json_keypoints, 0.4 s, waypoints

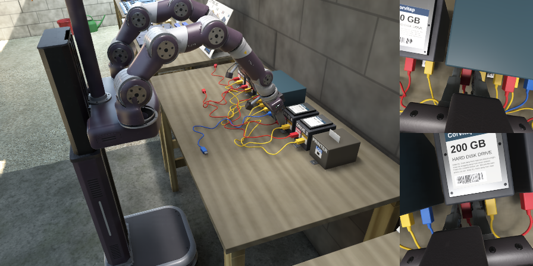R 616 -147 49, 41 1 -91, 2 -100 0, 24. L 614 88 97, 42 1 -91, 0 -100 -1, 24. Base. Camera 27 -1123 732, 21 81 -55, 96 -29 -6
{"right": {"points": [567.2, -148.0, 158.2, 615.8, -125.0, 48.7, 616.7, -169.0, 48.7]}, "left": {"points": [564.1, 87.2, 206.2, 614.5, 66.3, 97.1, 614.4, 110.3, 97.5]}, "base": [0.0, 0.0, 0.000]}

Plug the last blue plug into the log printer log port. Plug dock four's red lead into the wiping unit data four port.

{"right": {"points": [531.9, -145.0, 190.9, 582.8, -127.8, 81.4, 578.5, -171.5, 81.4]}, "left": {"points": [530.1, 97.0, 238.2, 582.8, 81.8, 129.3, 577.8, 125.4, 129.6]}, "base": [-0.7, 0.0, 0.000]}
